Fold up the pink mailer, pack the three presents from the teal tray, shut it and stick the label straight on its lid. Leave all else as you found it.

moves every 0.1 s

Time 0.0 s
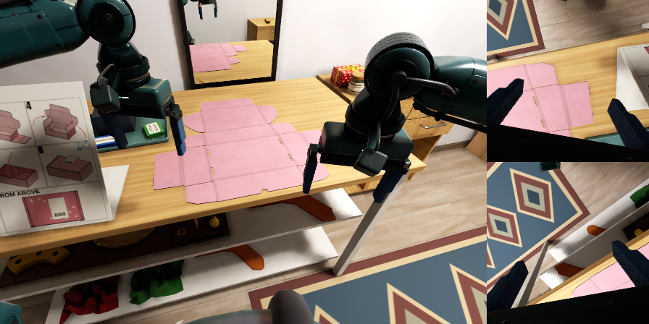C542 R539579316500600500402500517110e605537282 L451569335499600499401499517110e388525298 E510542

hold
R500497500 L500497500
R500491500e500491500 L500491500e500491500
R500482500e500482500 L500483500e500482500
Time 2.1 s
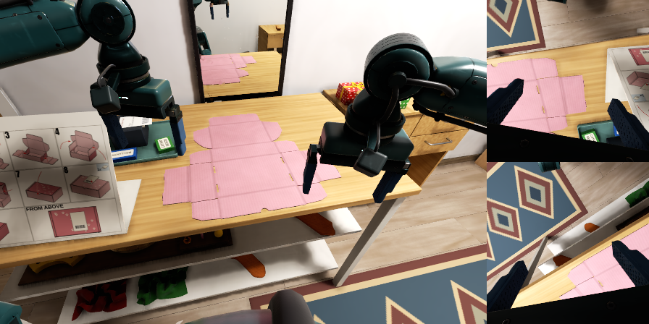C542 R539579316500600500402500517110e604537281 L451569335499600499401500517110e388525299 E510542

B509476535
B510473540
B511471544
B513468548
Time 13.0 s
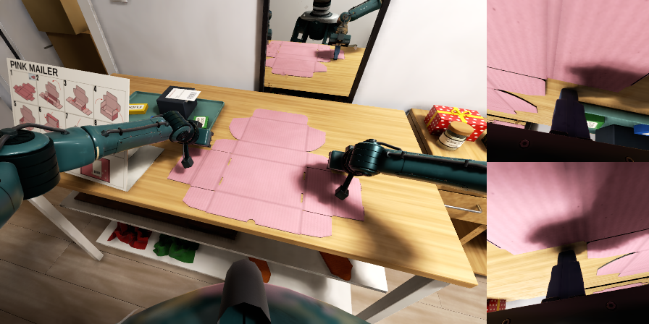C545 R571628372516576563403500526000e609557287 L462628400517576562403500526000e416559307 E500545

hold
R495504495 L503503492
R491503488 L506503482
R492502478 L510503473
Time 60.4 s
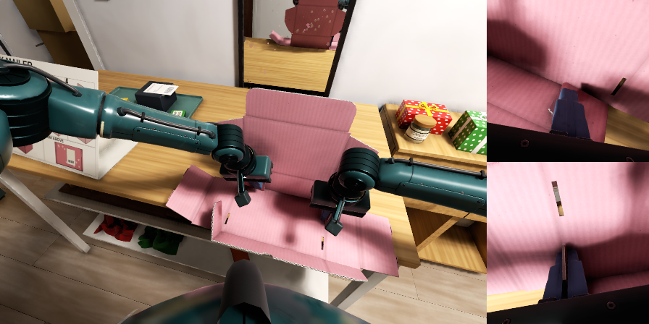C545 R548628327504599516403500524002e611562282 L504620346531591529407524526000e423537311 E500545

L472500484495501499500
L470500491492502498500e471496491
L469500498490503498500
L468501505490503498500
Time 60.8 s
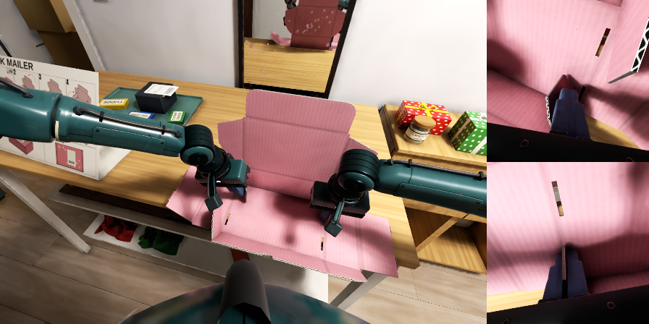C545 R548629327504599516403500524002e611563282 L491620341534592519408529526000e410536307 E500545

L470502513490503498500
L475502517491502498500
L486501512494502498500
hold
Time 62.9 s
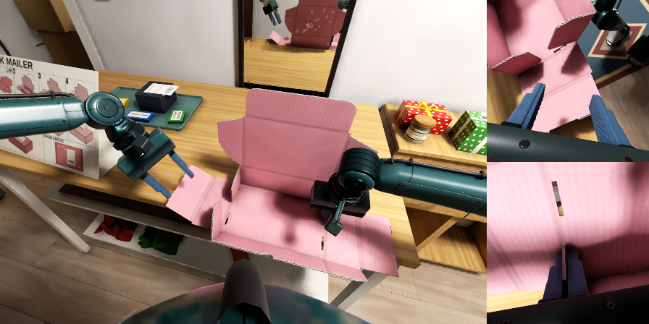C545 R548628327504599516403500524002e611563282 L457605333554583485430535438063e381536287 E500545

L464511481473470497521
L466515482474471497500
L469517484476474497507e485507479
L481526490483484494500
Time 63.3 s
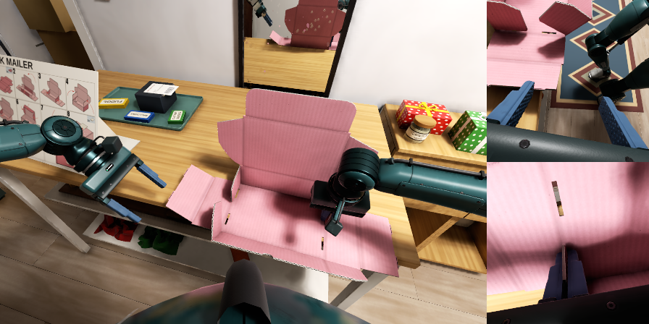C545 R548628327504599516403500524002e611563282 L442611324566573481466506406085e373540275 E500545

L496534496490493491500
L512532495494498492500e506526506
L525522494498500494500
L529508493500500499500
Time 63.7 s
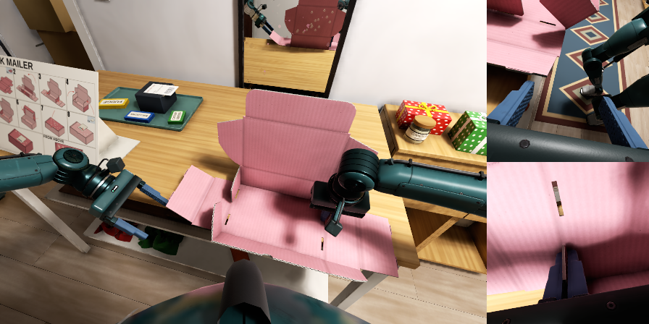C545 R548629327504599516403500524002e611563282 L445623321575562479473500404085e375550277 E500545

L528495493501500503500
L523481495503500508500
L521473495504500511500
L522471495510499513500
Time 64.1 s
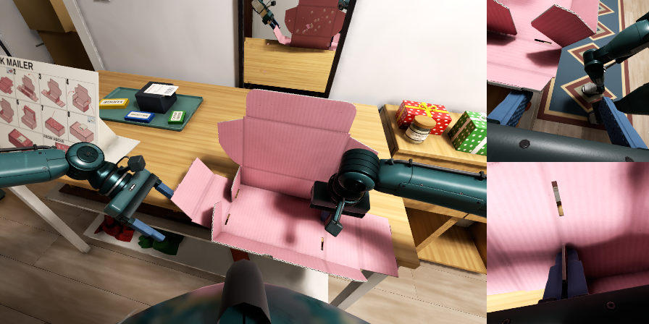C545 R548629327504599516403500524002e611563282 L456617319568571482473501404085e375544278 E500545

L525474494516499513500e501466502
L525481495518498511500
L522491496518498508500
L519496496517498506500
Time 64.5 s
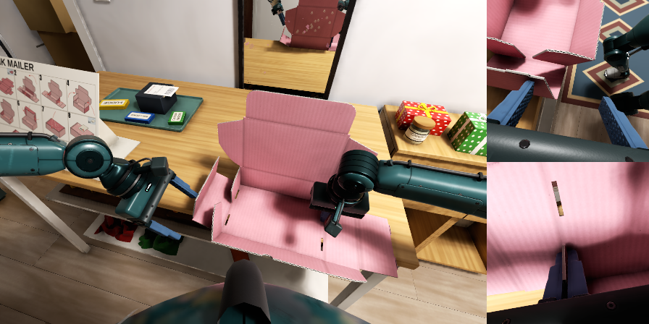C545 R548629327504599516403500524002e611563282 L466609316555583504474522406085e376532280 E500545

L518497496516498505507
L517500497515498506500e509499511
L515503499515497506500e507516511
L514504500515496505500e504528510
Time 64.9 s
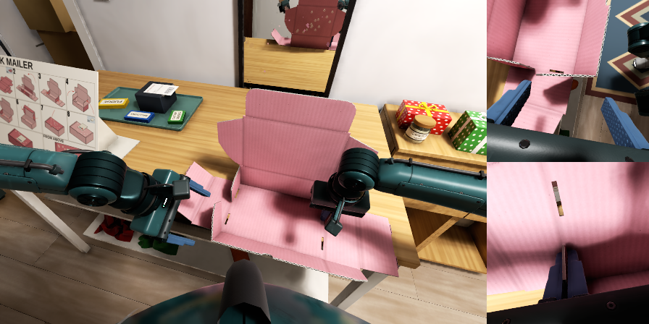C545 R548628327504599516403500524002e611563282 L473608314547584526474541413092e380531285 E500545

Re499503499 L513502500515496505500e504539508
L508501501510497503500e502533503
L503501502504499501500
hold
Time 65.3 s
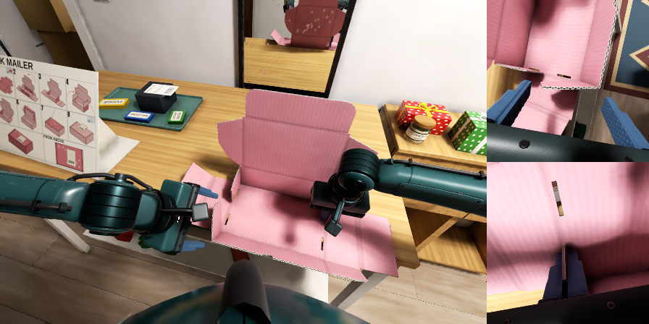C545 R548628327504599516403500524002e611562282 L476608314542581540475553419092e382543287 E500545

hold
L488499504492501498495
L476495506484503496500
L472491507482503495500
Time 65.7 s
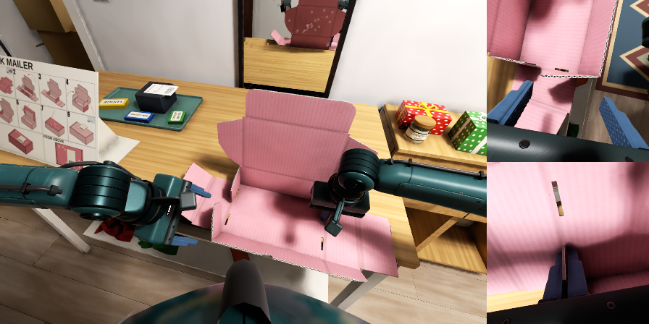C545 R548628327504599516403500524002e611562282 L471608315545584530475544414087e377538282 E500545

Re499505499 L473492507481502493500e482497473
L472495507480502490500e483513473
L471498507479501489500e488518479
L468500507477500486497
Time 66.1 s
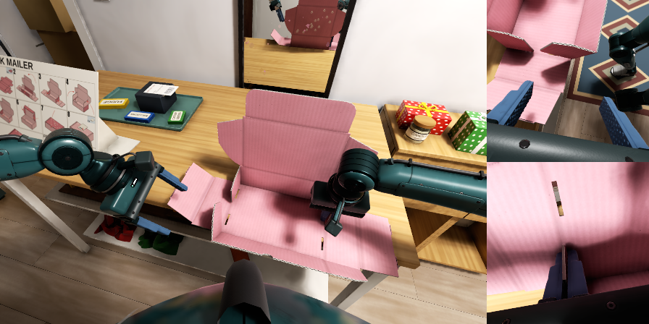C545 R549628327504599516403500524002e611562282 L458605318557582503477520405087e370541271 E500545

L466503506476500483500
L467513505482497478500
L472525503490494476500
L484534499495493479500
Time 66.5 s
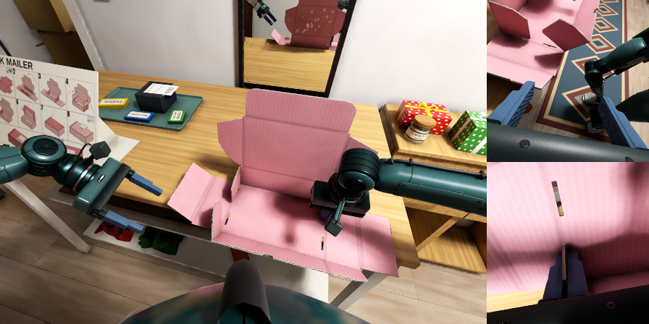C545 R548628327504599516403500524002e611562282 L444610319580559487484500401084e368548265 E500545

L500537495498494484500
L517534494499497490500e507527503
L528528494499499495500e509527505
L534523494500499498500e510526505
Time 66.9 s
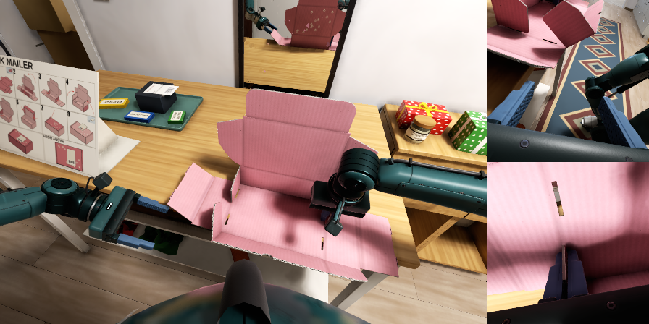C545 R548628327504599516403500524002e611562282 L449624316590543490490500401084e371560266 E500545

L536521494500499499500e511526504
L533517496e511523504
L528512498
L518497499500500502500
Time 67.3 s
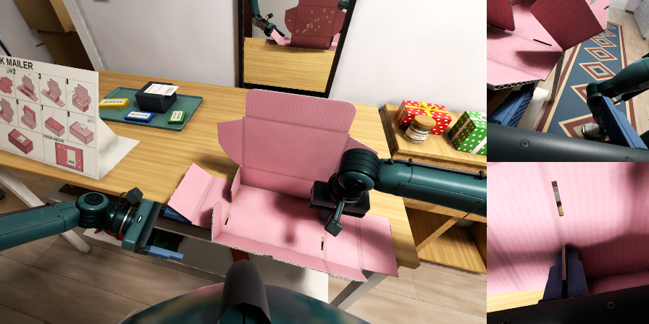C545 R548628327504599516403500524002e611562282 L463632314590542491490500400084e375569268 E500545

L509481500501501506500
L506474499502503513500
L508475498502505518500
L506484499501504513500
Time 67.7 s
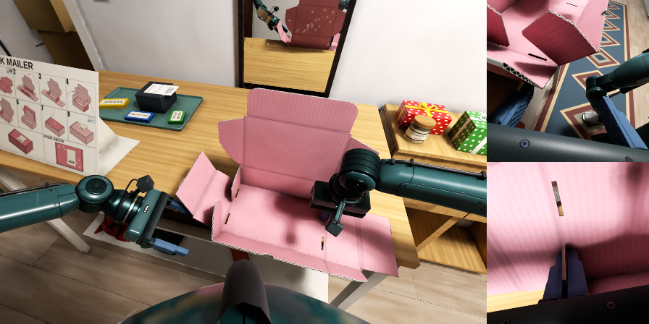C545 R548628327503599516403499524002e611562282 L467622313581558489486500401084e374560271 E500545

hold
hold
L501500501500500500500
L501500501
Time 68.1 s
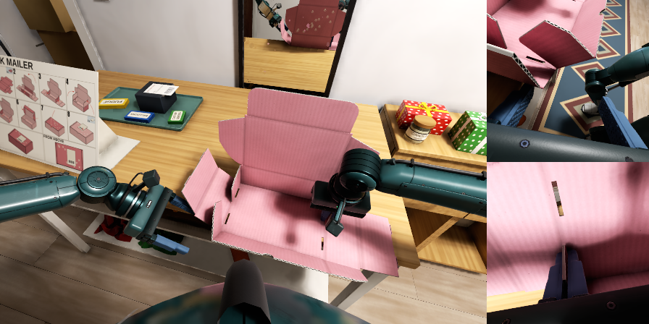C545 R548628327503599517403499524002e611562282 L467621313578561488485500401084e374559273 E500545

hold
L501500501500501501507
L507494502503502510500
L514488505506503520514
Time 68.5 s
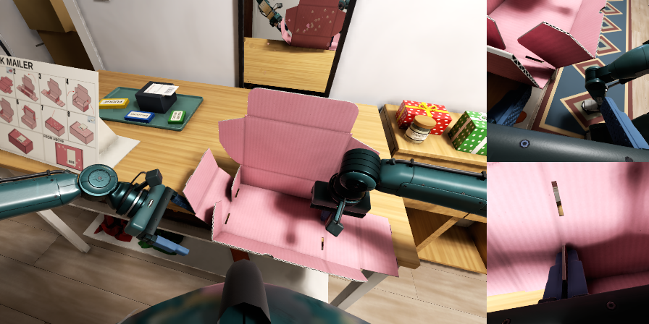C545 R549628327503599516403499524002e612562282 L468620313574566488484500401090e375557275 E500545

L519488508509499525500
L521492509512494526507
L518496507511490522500e526478533
L514499506508488517500e526484528
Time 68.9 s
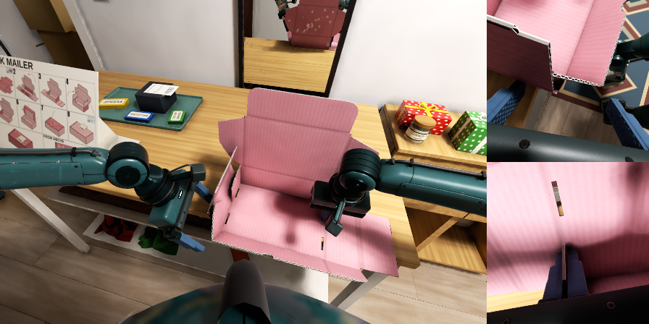C545 R548628327503599516403499524002e611562282 L476616316545589504490510401105e384546289 E500545

L510501506505489512500e523494521
L509500505503492509491e516520511
L507499507501494507500e512532505
L505499508498496505482e511520505
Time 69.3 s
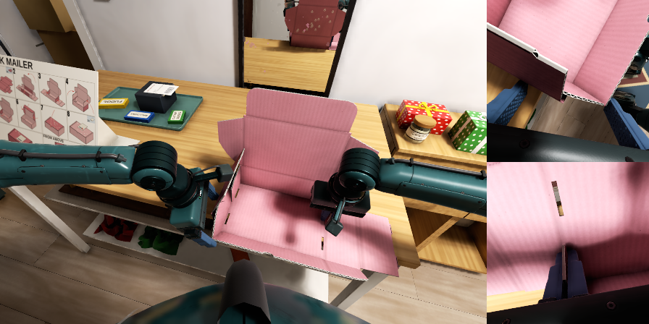C545 R548628327504599516403500524002e611562282 L479615318529595514502514401096e391551295 E500545

L504498509497498505500
L505498508496499504489
L505498509497500503500
L505498509499502503490
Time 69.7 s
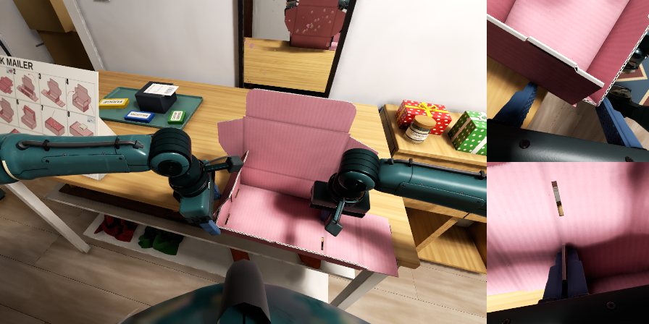C545 R548628327504599516403500524002e611562282 L480615321522597509503509400077e396552298 E500545

L505498510500503503500
L505499510500503503500
L504499508
hold
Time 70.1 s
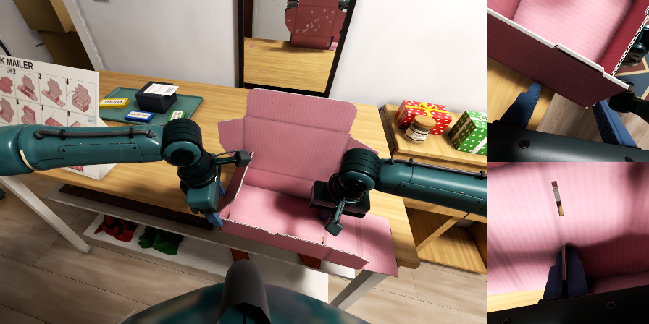C545 R548628327504599516403499524002e611562282 L482614324518598508499509400068e400551301 E500545

hold
L502500503502501499504
L503497505513506499500
L504494507523512498507
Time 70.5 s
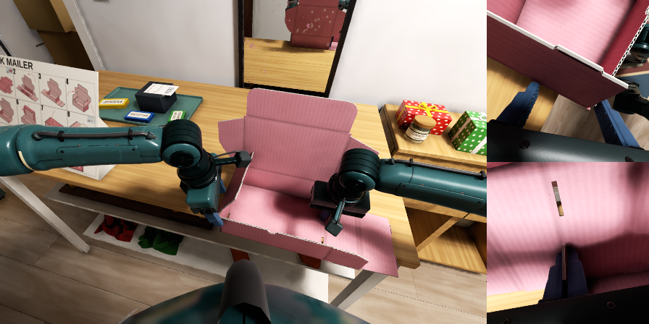C545 R548628327504599516403499524002e611562282 L482613325519597515495517401073e399550300 E500545

L505494506522519497500e488496493
L507496504515525499503e490494495
L509499503505529503500e499492501
L511502503498531507503e511491508
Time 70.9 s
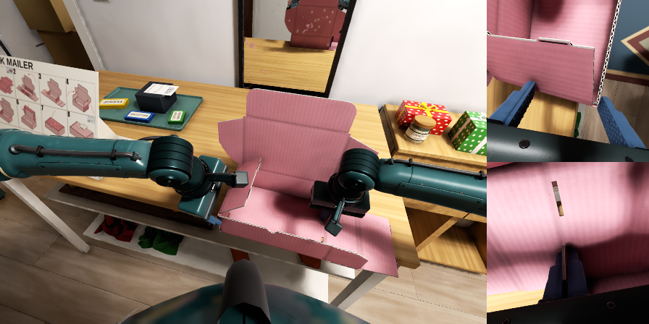C545 R549628328504599516403500525002e611562282 L485611327529592528463537415082e396548299 E500545

L512506502495530512500e521491514
L512508500494529515500e531489518
L511512498493526518500
L509516497493522520500
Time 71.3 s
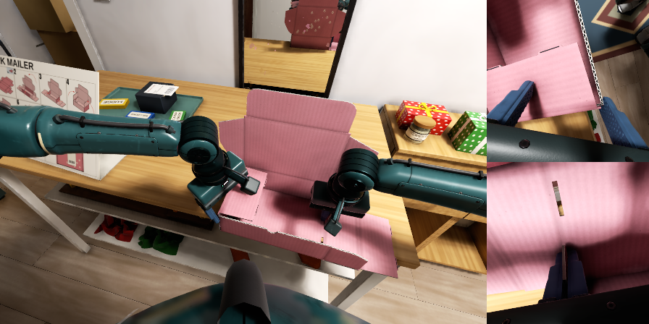C545 R549628328504599516403500525002e611563283 L489613326515598509425517437086e409543306 E500545

L507513498495513513500
hold
L503505501500501499500
hold
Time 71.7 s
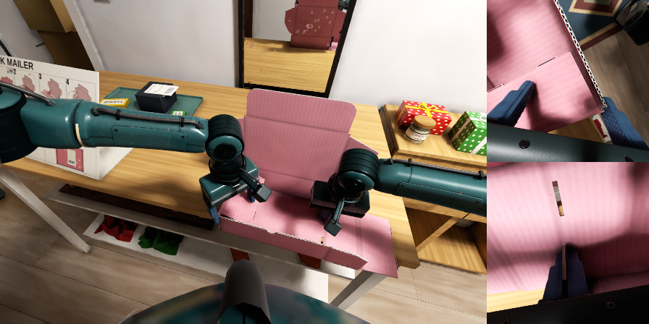C545 R549628328504599516403500525002e611563283 L490615325504600503416505446087e417543309 E500545

L502506503499501500500
L499510508498509504500
L496514515498519508489
L495515521501527509500
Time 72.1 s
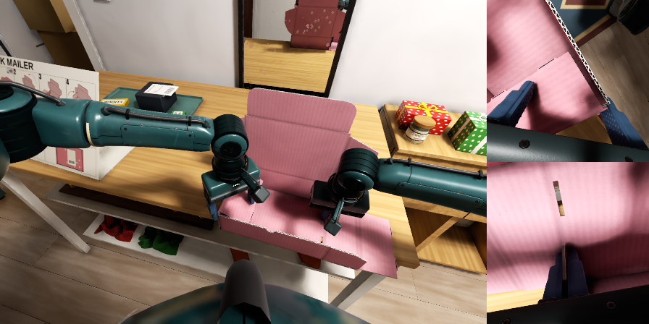C545 R549628328504599516403500525003e611563283 L489618328498600501409498459084e420544310 E500545

L497515524505532508482
L500513523511532507500e513495503
L503512521516530507487e510495502
L505510520514530508500e512497502
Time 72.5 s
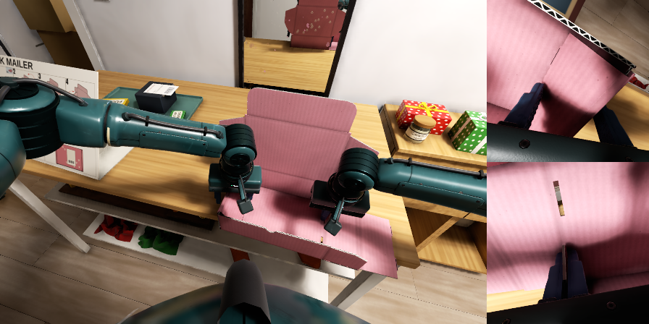C545 R548628328504599516403500525003e611562282 L489623337491598519401490504058e425543311 E500545

R501515498 L503509519508527510495e513498502
L497505514504516507500e506497501
L490501508e492495499
L487499506501500500500
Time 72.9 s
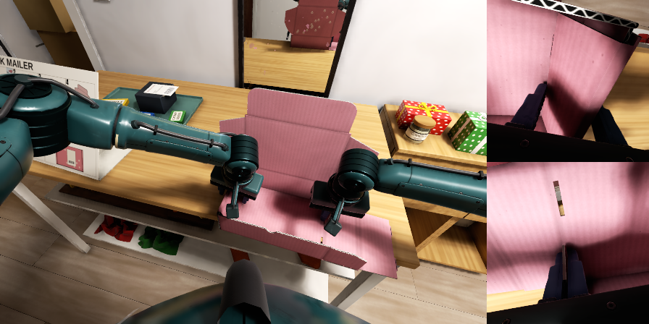C545 R548628328504599516403500525003e611562282 L488624342489595529407480530055e427541312 E500545

L485499506501499499500
R501515497 L483499507502499500500
R502515497 L484500507502499500500
L488501506
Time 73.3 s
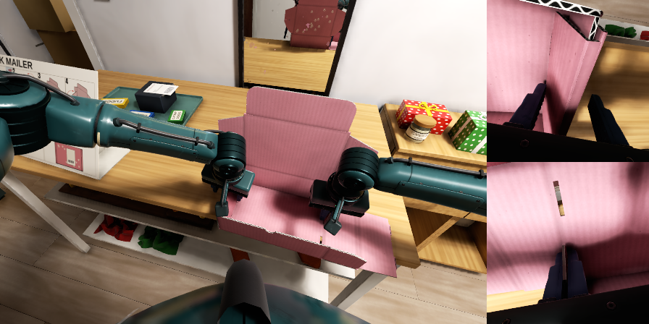C545 R548628328503599516403499525003e611562283 L484623343492595531406482530056e422540311 E500545

hold
hold
hold
L498504507510501496500
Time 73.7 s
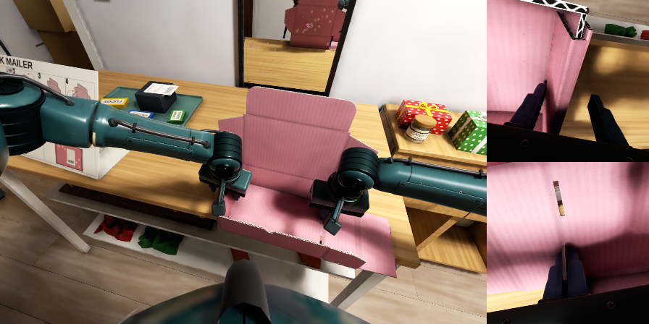C545 R548628328504599516403499525003e611562283 L483623343492595531406483530055e421540310 E500545

L501507509518503491500
L502509507517502490500
L501511504512501492500
L501511501506500495500
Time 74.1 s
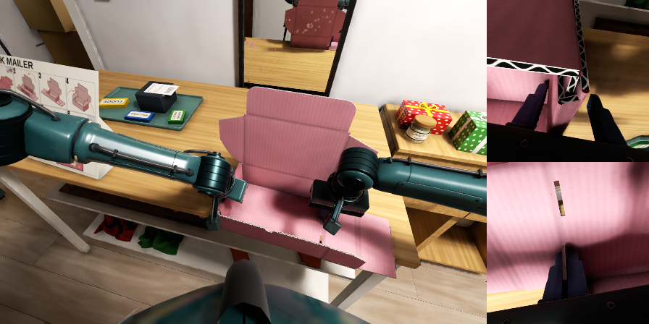C545 R548628328504599516403500525003e611562283 L485625346507585552406489531053e415544309 E500545

L500514499
L499508498e501503500
L500500498500500500493e500497500
L505497496496499499500e502495501
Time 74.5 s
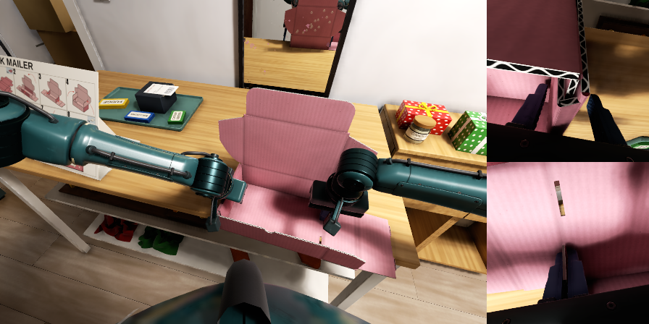C545 R548629328504599516403500525003e611563283 L485625345508586551405491531050e414544308 E500545

L511495495493499498500
L510496497495499499500
L505498500498500499500
hold
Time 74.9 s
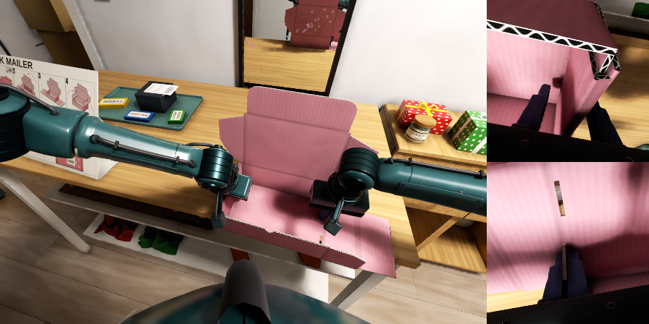C545 R548628328503599517403499525003e611562282 L488623344510589545405495531046e416542309 E500545

L500501501
hold
hold
L501502501499500500490
L502503501499500499479
